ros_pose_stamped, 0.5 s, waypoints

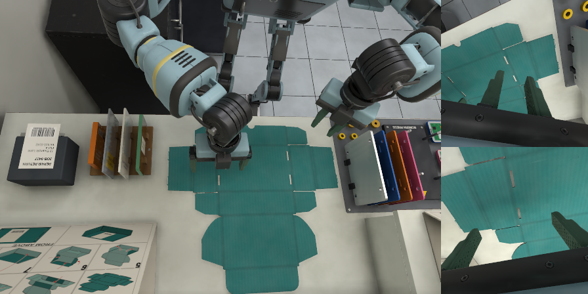R 640 -135 76, 19 2 -98, -15 99 0, 110. L 533 106 155, 12 -5 -99, 46 89 1, 33. Base. Camera 815 -180 724, -33 7 -94, -9 99 10
right_pose: {position: {x: 0.6397, y: -0.1353, z: 0.0761}, orientation: {x: -0.077, y: 0.993, z: 0.005, w: 0.094}}
right_gripper: {position: 0.1100}
left_pose: {position: {x: 0.5329, y: 0.1059, z: 0.1553}, orientation: {x: 0.236, y: 0.969, z: -0.010, w: 0.066}}
left_gripper: {position: 0.0329}
base: {forward: 0.0000, left: 0.0000, turn_left: 0.000}

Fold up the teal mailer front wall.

right_pose: {position: {x: 0.6412, y: -0.1324, z: 0.0615}, orientation: {x: -0.078, y: 0.992, z: 0.001, w: 0.097}}
left_pose: {position: {x: 0.5405, y: 0.1191, z: 0.0698}, orientation: {x: 0.406, y: 0.907, z: -0.017, w: 0.111}}
left_gripper: {position: 0.0001}
base: {forward: 0.0000, left: 0.0002, turn_left: 0.000}
